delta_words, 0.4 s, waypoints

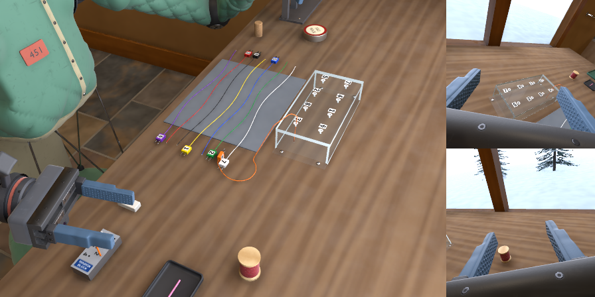R -171 485 383, 98 12 -18, -17 -10 -98, 70. L 204 490 1023, 35 22 -91, -92 -12 -38, 110. Camera 709, -4 69 72, 100 5 0

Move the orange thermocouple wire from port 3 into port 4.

R right 103 down 8 away 77 tipnear 19 ccw 19 tipright 2 close 40 L right 0 tipaway 0
